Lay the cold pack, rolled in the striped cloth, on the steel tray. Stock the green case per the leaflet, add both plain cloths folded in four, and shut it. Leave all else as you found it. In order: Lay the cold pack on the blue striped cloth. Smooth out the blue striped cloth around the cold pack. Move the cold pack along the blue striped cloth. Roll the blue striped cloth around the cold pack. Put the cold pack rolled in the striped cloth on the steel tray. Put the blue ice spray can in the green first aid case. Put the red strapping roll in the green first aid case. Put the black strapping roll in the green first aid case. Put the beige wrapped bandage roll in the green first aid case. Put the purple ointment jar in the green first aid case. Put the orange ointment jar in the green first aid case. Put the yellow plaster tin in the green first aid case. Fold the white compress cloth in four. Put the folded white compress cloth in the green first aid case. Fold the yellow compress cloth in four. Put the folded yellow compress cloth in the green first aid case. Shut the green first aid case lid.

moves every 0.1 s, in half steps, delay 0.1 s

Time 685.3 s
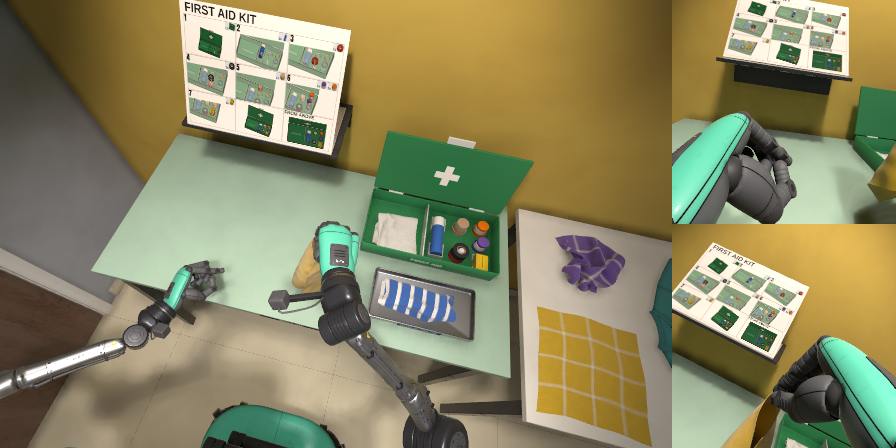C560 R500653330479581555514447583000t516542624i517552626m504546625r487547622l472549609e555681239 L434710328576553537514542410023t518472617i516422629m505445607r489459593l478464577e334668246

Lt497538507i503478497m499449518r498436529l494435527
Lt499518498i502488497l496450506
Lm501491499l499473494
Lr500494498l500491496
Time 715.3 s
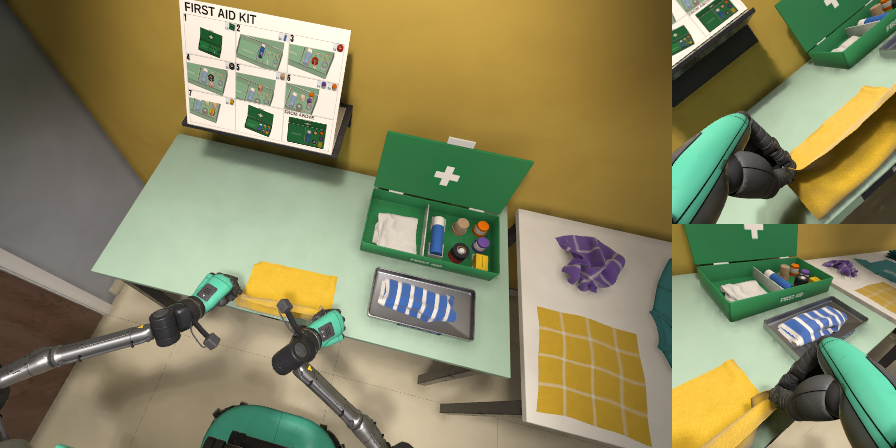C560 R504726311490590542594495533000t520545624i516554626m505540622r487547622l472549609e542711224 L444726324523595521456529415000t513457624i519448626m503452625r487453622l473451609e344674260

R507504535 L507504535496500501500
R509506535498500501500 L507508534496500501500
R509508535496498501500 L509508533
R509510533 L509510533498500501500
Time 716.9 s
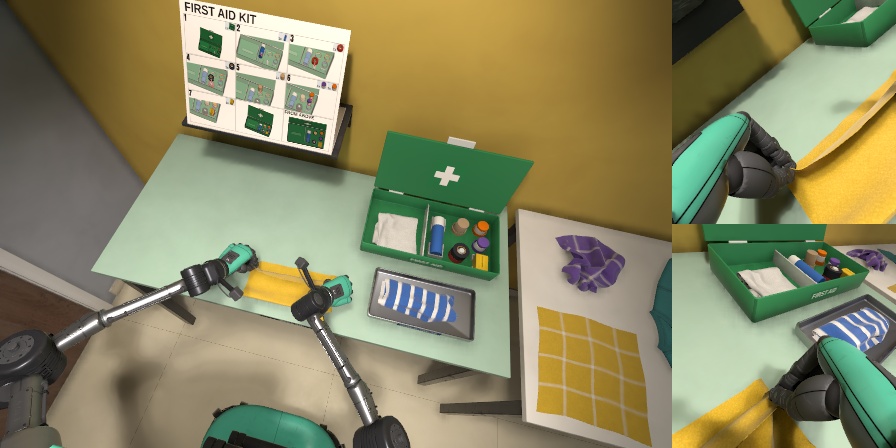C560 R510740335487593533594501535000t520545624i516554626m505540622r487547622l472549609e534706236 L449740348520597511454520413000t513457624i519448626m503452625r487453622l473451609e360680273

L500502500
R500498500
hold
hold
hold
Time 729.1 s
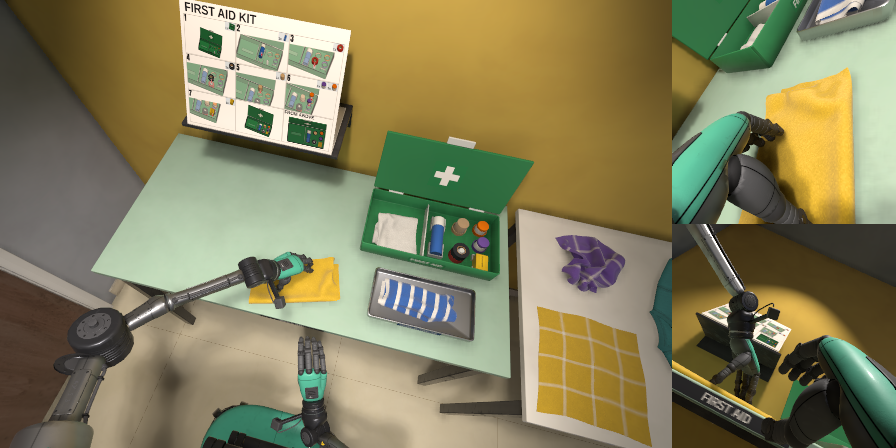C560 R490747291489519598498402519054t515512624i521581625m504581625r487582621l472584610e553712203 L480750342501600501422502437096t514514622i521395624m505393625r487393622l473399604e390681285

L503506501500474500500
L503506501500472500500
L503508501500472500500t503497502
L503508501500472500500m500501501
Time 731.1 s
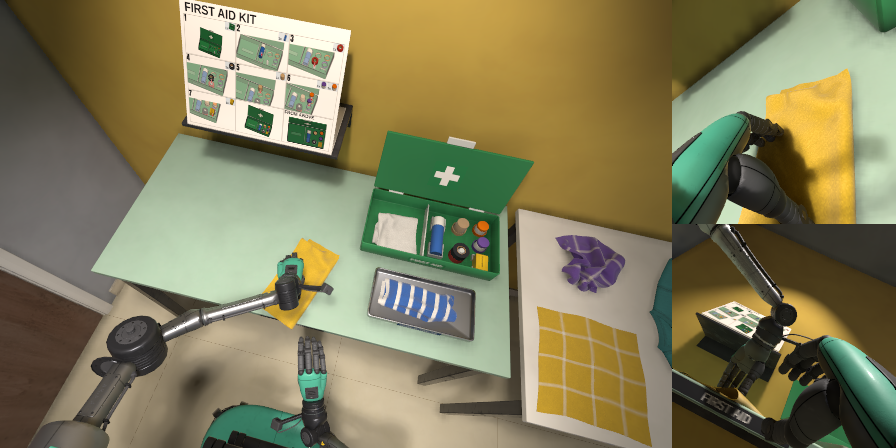C560 R490747291489519598498402519054t515512624i521581625m504581625r487582621l472584610e553712203 L483750341501600502508502400096t516512623i521395624m504394625r487393622l473398604e407689282

L499508485500472500500
L498508482499472503500
L498508480499472503500t501500500
L498508482500476500500
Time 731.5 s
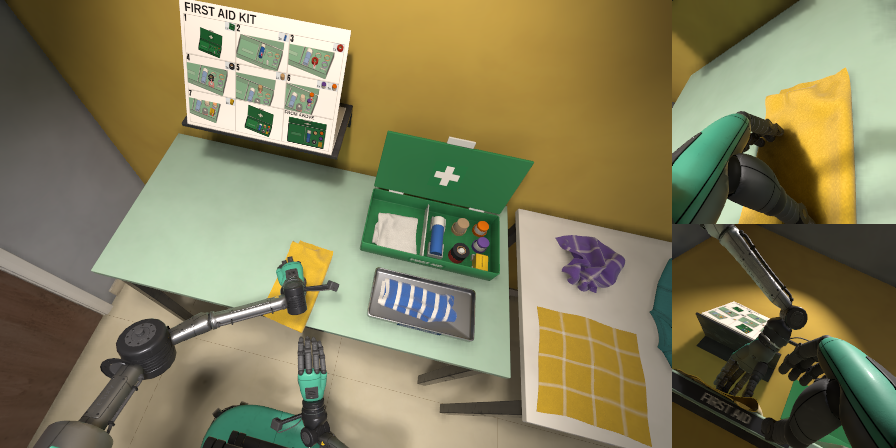C560 R490747291489519598498402519054t515512624i521581625m504581625r487582621l472584610e553712203 L483750338500600502527502404096t516511623i521395624m504393625r487393622l473398604e411690281

L498508486500484500500
L499508490500492500500
hold
Lt500500499
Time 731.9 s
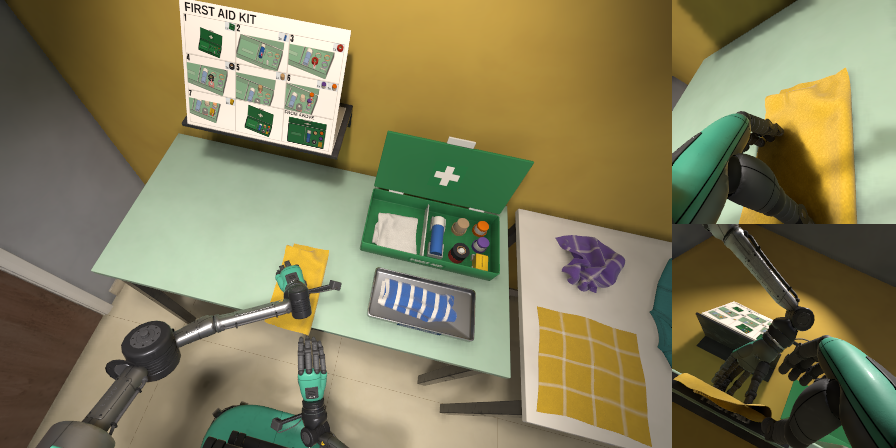C560 R490747291489519598498402519054t515512624i521581625m504581625r487582621l472584610e553712203 L483750336500600502534502406096t516512623i521395624m504393625r487393622l472398604e412691280

Lt500502499
Lt499503499
Lt499504498
hold
hold
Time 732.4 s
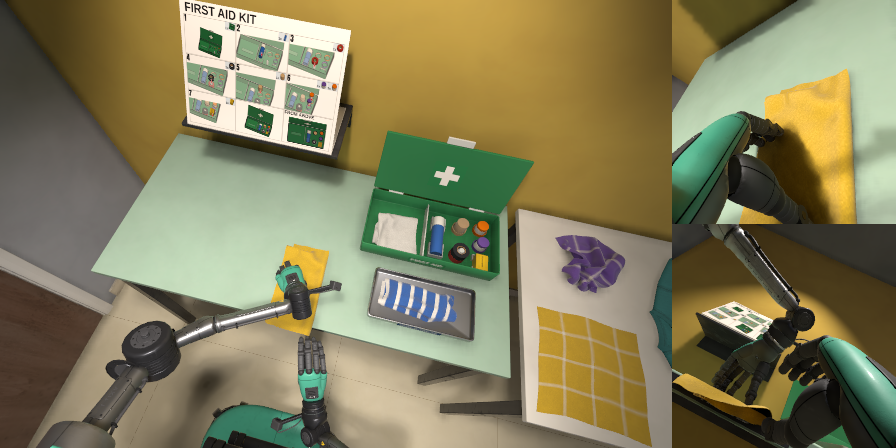C560 R490747291489519598498402519054t515512624i521581625m504581625r487582621l472584610e553712203 L483750336500600503534502406096t515515621i521395624m504393625r487393622l472398603e412691280

Lt500498502m499503501
L499506503t500496503
L499506504
L500508506t501495502m500503501
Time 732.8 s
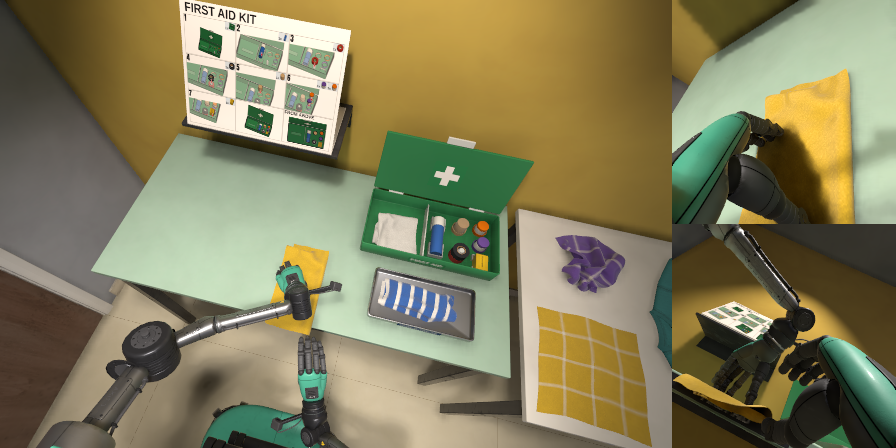C560 R490747291489519598498402519054t515512624i521581625m504581625r487582621l472584610e553712203 L483750337500600503534503406096t515516622i521395624m503394625r487393622l472398603e413690280

L500508506
L500508506t501495502
R501500502 L500508506m501501501
Lm501500501
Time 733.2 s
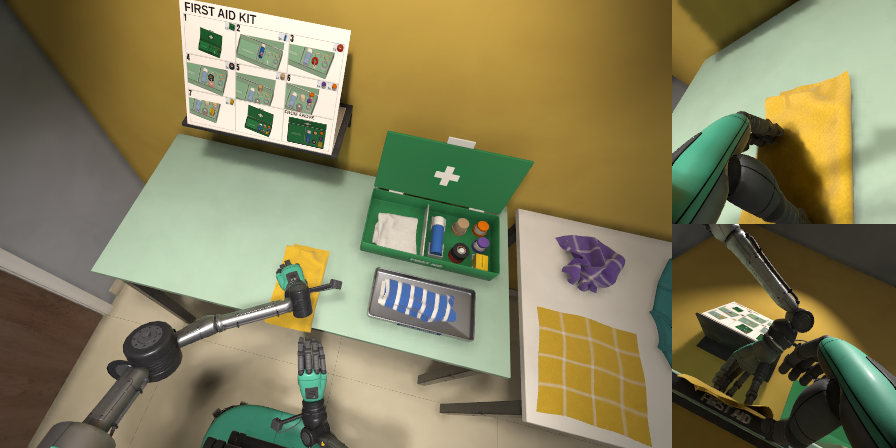C560 R490747291489519598498402519054t515512624i521581625m504581625r487582621l472584610e553712203 L483750338500600502535502406096t515513623i521395624m503395625r487393622l472398603e413690280

Lt501496501
hold
Lm501500500
Lm501499500
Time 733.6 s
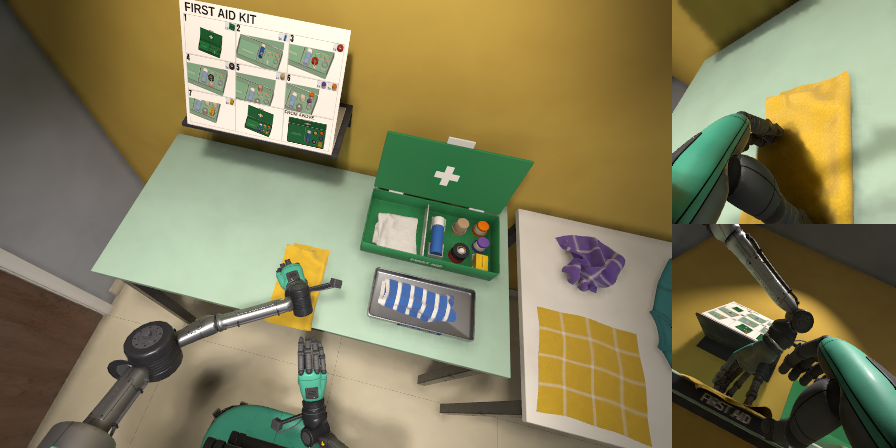C560 R490747291489519598498402519054t515512624i521581625m504581625r487582621l472584610e553712203 L483750338500600502535502406096t515512623i521395624m504395626r487393622l472398603e414690280

L499508498
hold
L499506496m501500500
hold
L499506496t500498501
L498506494
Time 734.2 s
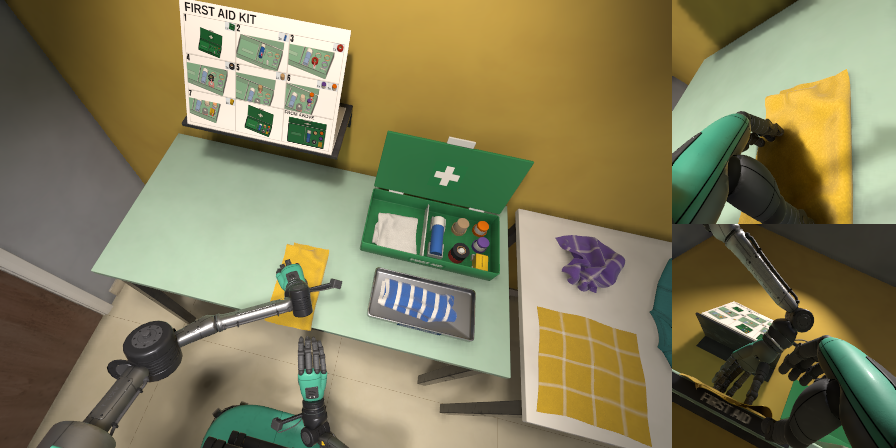C560 R490747291489519598498402519054t515512624i521581625m504581625r487582621l472584610e553712203 L483750338500600502535502406096t516511623i521395624m505393625r487393622l472397603e413690280

hold
Lt499499500
Lt499500500
Lm499502501
Lt499501500
L497508497
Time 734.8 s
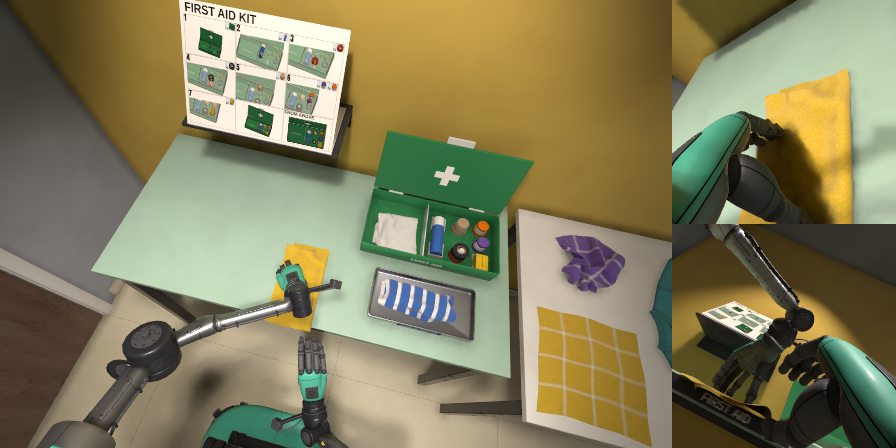C560 R490747291489519598498402519054t515512624i521581625m504581625r487582621l472584610e553712203 L483750337500600502535502406096t515511623i521395624m505393625r487393622l472397603e413690280

Lm499503500
L496506495t499500500
L498506492m499503500
hold
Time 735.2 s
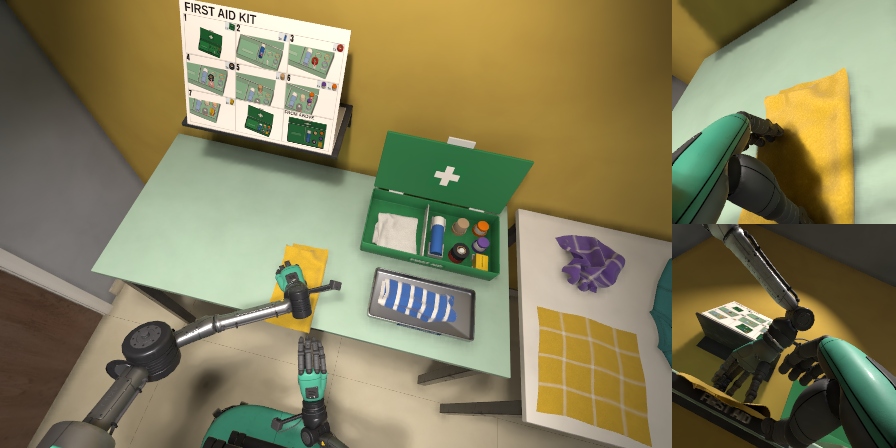C560 R490747291489519598498402519054t515512624i521581625m504581625r487582621l472584610e553712203 L483750336500600502534502406096t515512623i521395624m504394625r487393622l472397603e412691280

L498508494
hold
hold
hold
L497498497t500496501i500504501m500506500r500505500l500504502
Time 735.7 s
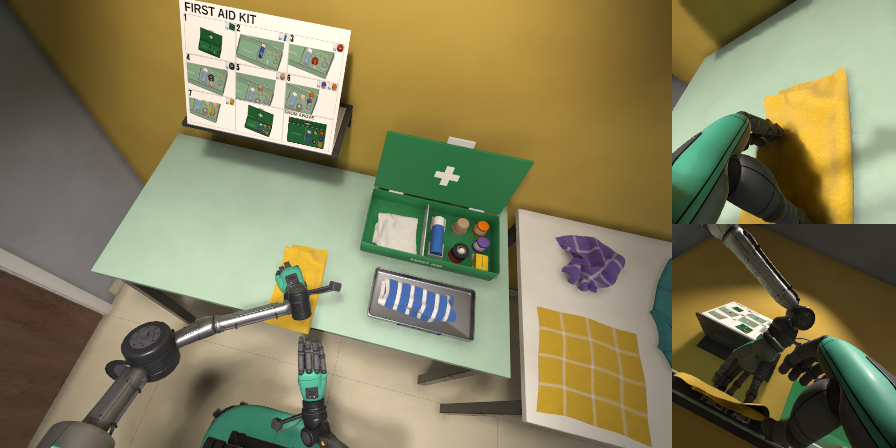C560 R490747291489519598498402519054t515512624i521581625m504581625r487582621l472584610e553712203 L483750336500600502534502406096t515512623i521395624m504394625r487393622l472397603e412691280

R501502502 L497486497501502502500t500490501i500510501m500511500r500510500l500508504
R501504504500498500500 L497466499503506503500t500489501i500512501m500512500r500511500l500510505
R499504504 L496450495506510504500t500487500i500511500m500512500r500511500l500511503
R499504504502496499500 L489446491509516503500t500488500i500511500m500512500r500511500l500510502
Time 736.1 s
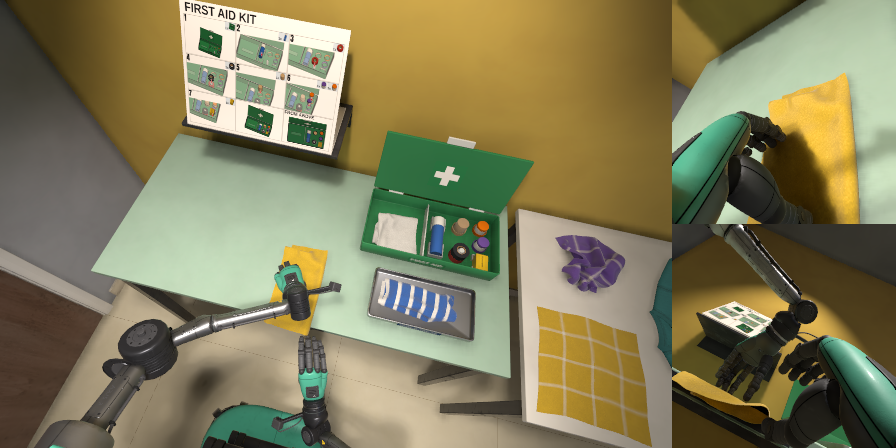C560 R490748292489519598498402519054t515512624i521581625m504581625r487582621l472584610e552712204 L482744335498600504531504405078t515500624i521408626m504407625r487405622l472409608e409689281

R500504506 L480450485513520502500t500488500i500511500m500511500r500511500l500505501
R500504506500498500500 L471454476516524503500t501493500i500502500m500502500l500501500e434484509
R500504506500498500500 L462458466516526503500t501483499i500507500m500504500r500506500l500501500e426482505
R502504506500498500500 L458464461516526503500t500498500i500502500r500503500l500502500e422486500
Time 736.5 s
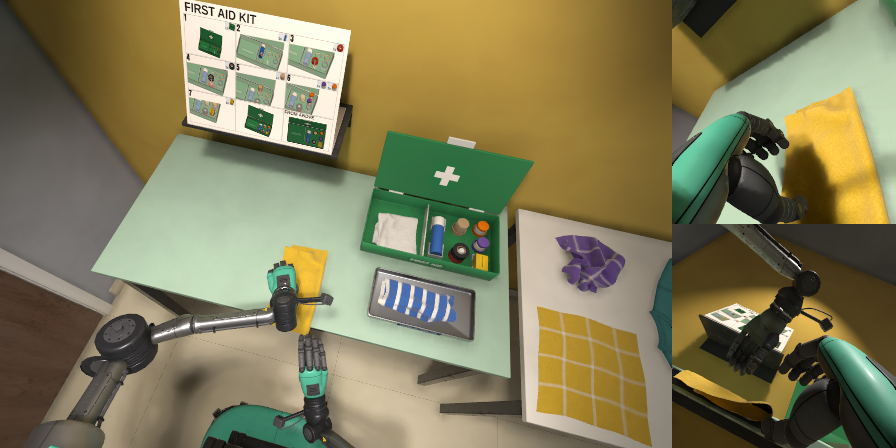C560 R490749294486518597497402518054t515512624i521581625m504581625r487582621l472584610e552712205 L476734331498599516514516402056t515487624i521416626m504416625r487416622l473415609e396686283

R501504504501498502500 L457472457516524503500t500493500i500505500m500504500e425490495
R499506504501496502500 L458480457520522502500t500506500i500500499m500501500e429494490
R500504506 L462486454523518499500t500504500e434496486
R500504506500498500500 L462492447525516498500i500499500
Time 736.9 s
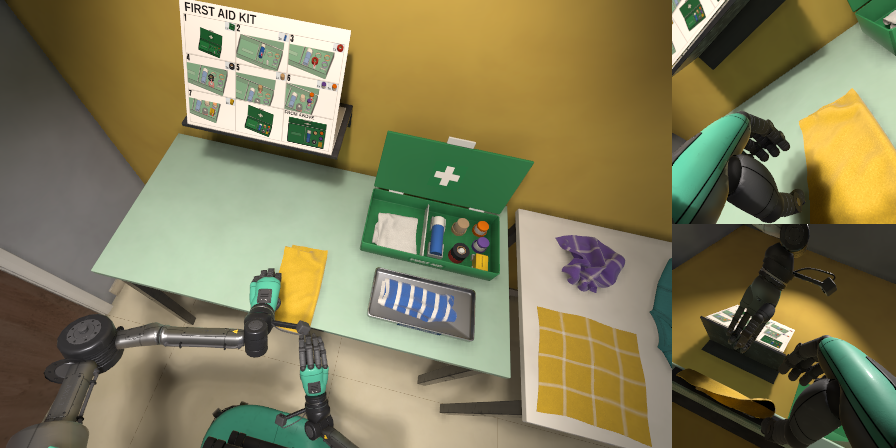C560 R490750295484518597498402517054t515512624i521581625m504581625r487582621l472584610e551712206 L467729322501595530498530405051t515486624i521420625m504419625r487418622l472416609e381685281

R502502506500498500500 L460494444527516499500
R502502506 L465496444529516499500
R502502506500498500500 L471500449528514497500
R500502506500496500500 L481506454530510496500e475508483
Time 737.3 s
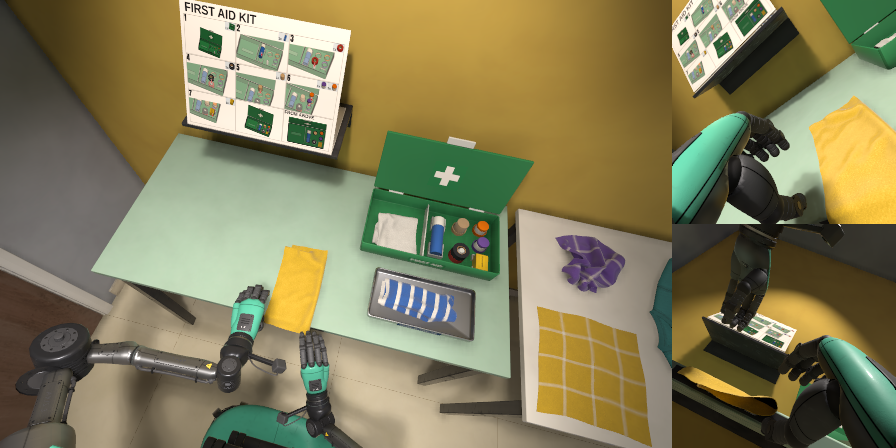C560 R490750296483517597497402517054t515512624i521581625m504581625r487582621l472584610e551712207 L460727311507587549488550414054t515488624i521419626m504419625r487418622l472416609e369686276

R500502506 L488512456532506496500
R500502506500498500500 L495518459532504496500
R502502506500498500500 L498526461532504494500
R502500506 L499532465534502493500
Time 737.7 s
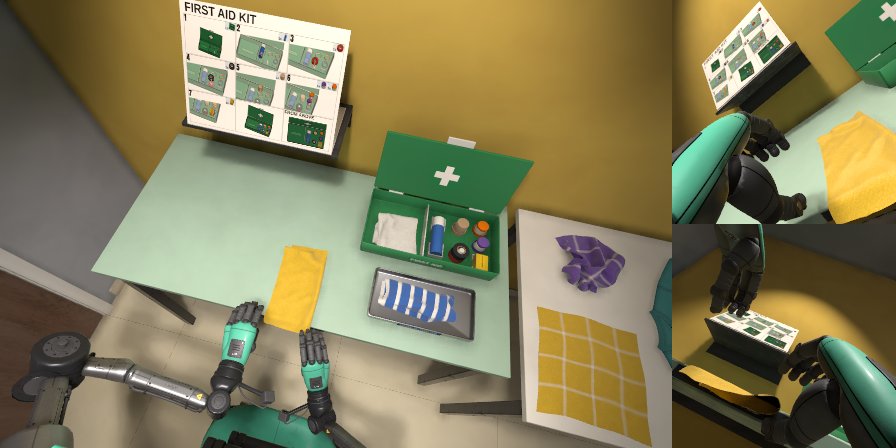C560 R490751297481517597497402517054t515512624i521581625m504581625r487582621l472584610e550712207 L459729304511575566487567427054t515488624i521419626m504419625r487418622l472416609e369689274

R500500506500498500500 L501534470534502493500
R500498506 L503534478534504493500
R500500506 L506534485531508492500e512536479
R501500508 L506536492527514491500
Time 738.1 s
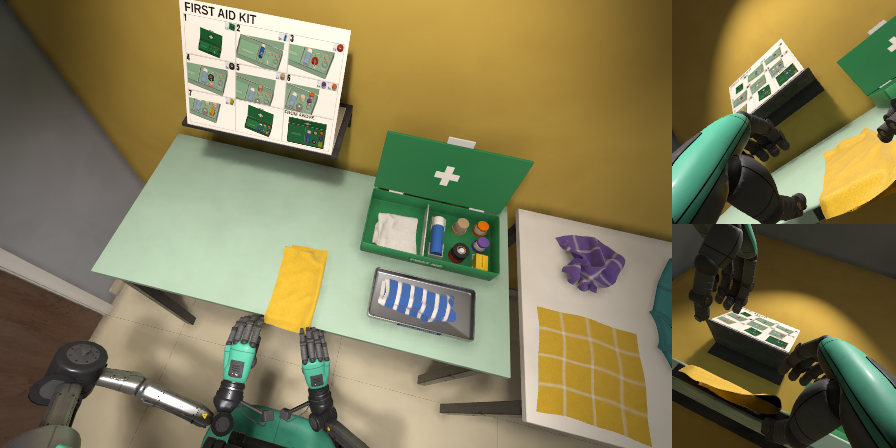C560 R490751299480517596497402517054t515512624i521581625m504581625r487582621l472584610e550712208 L459736298518553583489585448054t515488624i521419626m504419625r487418622l472416609e373698269

R501500508500498500500 L505536496525520492500
R502498506 L504536499525524492500
R502500506 L506536498522524491500
R500500506 L508534499522524491500e510516491
